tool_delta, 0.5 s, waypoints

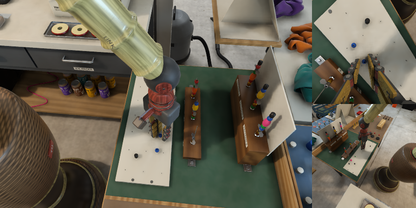R 12 642 334, 0 100 0, -76 0 66, 22. Camera 665, 0 82 57, 100 1 0

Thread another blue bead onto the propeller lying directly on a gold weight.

R500500499500500500487
